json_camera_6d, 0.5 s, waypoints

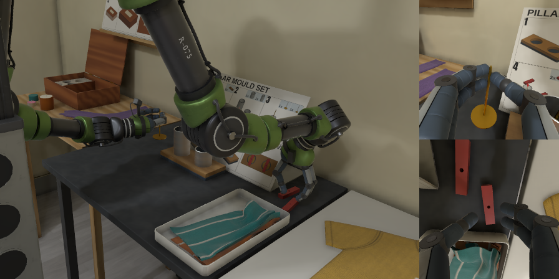R 225 141 1096, -4 93 38, 81 25 -53, 32, tips 0 -25 145, 12 24 147, -12 24 147. L -172 -84 1365, 41 -33 85, 91 20 -37, 1, tips 0 10 145, 12 -8 147, -12 -9 147. Base. Camera 1394, 5 -92 -39
{"right": {"position": [0.225, 0.141, 1.096], "rotation": [0.586, -0.282, 0.760, 0.809, 0.251, -0.531], "gripper": 0.032, "thumb": [0.000, -0.025, 0.145], "index": [0.012, 0.024, 0.147], "middle": [-0.012, 0.024, 0.147]}, "left": {"position": [-0.172, -0.084, 1.365], "rotation": [0.050, -0.922, -0.383, 0.908, 0.201, -0.366], "gripper": 0.001, "thumb": [0.000, 0.010, 0.145], "index": [0.012, -0.008, 0.147], "middle": [-0.012, -0.009, 0.147]}, "base": [0.000, 0.000, 0.000]}

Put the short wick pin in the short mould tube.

{"right": {"position": [0.225, 0.141, 1.095], "rotation": [0.586, -0.282, 0.760, 0.809, 0.251, -0.531], "gripper": 0.032, "thumb": [0.000, -0.025, 0.145], "index": [0.012, 0.024, 0.147], "middle": [-0.012, 0.024, 0.147]}, "left": {"position": [-0.125, -0.121, 1.254], "rotation": [0.058, -0.929, -0.367, 0.794, 0.266, -0.547], "gripper": 0.000, "thumb": [0.000, 0.008, 0.145], "index": [0.012, -0.006, 0.146], "middle": [-0.012, -0.007, 0.146]}, "base": [0.000, 0.000, 0.000]}
